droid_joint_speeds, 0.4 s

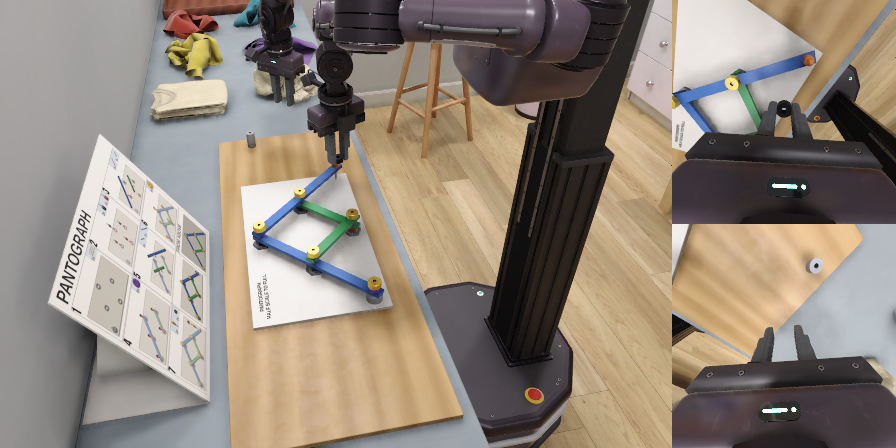R joints 108 63 -126 100 -69 5 79, 460 -361 905, 0 0 -100, 72 -69 0, 29. L joints 99 0 -110 98 -70 6 121, 378 -63 910, 0 0 -100, -91 -41 0, 20. Torso joints 753. Base. Camera 540 924 1541, -12 -77 -63, -98 18 -3

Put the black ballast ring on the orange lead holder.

[0.00, -0.01, 0.00, 0.00, 0.00, 0.00, 0.01, 0.74, -0.17, -0.51, 0.02, -0.57, -0.05, 0.02, 0.24, 1.00, 0.001, 0.000, 0.000, 0.000]
